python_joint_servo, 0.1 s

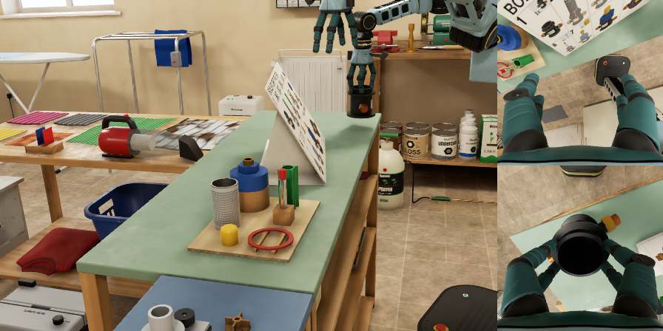R joints 102 11 -108 76 105 -77 -31, 513 -10 147, 1 0 -100, -4 100 0, 60, tips 19 -37 131, 19 39 131, -19 39 131, -19 -37 131. L joints 22 124 -8 104 -55 97 -83, 346 454 359, 0 0 -100, 0 -100 0, 112, tips 19 66 131, 19 -66 131, -19 -66 131, -19 66 131. Torso joints 750. Base. Camera -381 1712 548, 60 -73 -33, -78 -62 -5
right.servo_j([1.777, 0.192, -1.887, 1.325, 1.833, -1.350, -0.537])
right.gripper.move(0.060)
right.move_thumb(0.019, -0.037, 0.131)
right.move_index(0.019, 0.039, 0.131)
right.move_middle(-0.019, 0.039, 0.131)
right.move_ring(-0.019, -0.037, 0.131)
left.servo_j([0.376, 2.160, -0.137, 1.810, -0.966, 1.698, -1.446])
left.gripper.move(0.112)
left.move_thumb(0.019, 0.066, 0.131)
left.move_index(0.019, -0.066, 0.131)
left.move_middle(-0.019, -0.066, 0.131)
left.move_ring(-0.019, 0.066, 0.131)
torso.move(0.750)
base.move(0.000, 0.000, 0.000)

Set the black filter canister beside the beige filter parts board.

right.servo_j([1.901, 0.363, -1.841, 1.623, 1.871, -1.410, -0.415])
right.gripper.move(0.045)
right.move_thumb(0.018, -0.021, 0.128)
right.move_index(0.019, 0.012, 0.126)
right.move_middle(-0.019, 0.013, 0.126)
right.move_ring(-0.019, -0.012, 0.126)
left.servo_j([0.377, 2.160, -0.139, 1.812, -0.967, 1.697, -1.446])
